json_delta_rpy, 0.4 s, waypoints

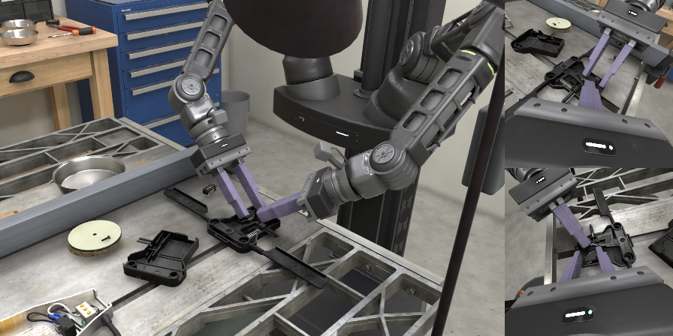R 600 146 26, 0 71 -71, 100 0 0, 34. L 595 182 25, 39 -74 -55, -89 -46 -1, 0. Camera 1211 740 567, -63 -61 -47, -70 71 2

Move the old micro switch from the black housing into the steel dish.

{"right": {"position": {"x": 1.0, "y": 0.5, "z": -1.1}, "grip": 0.00}, "left": {"position": {"x": -1.2, "y": 2.0, "z": -17.1}, "rotation": {"roll": 1.3, "pitch": 1.3, "yaw": 0.5}}}
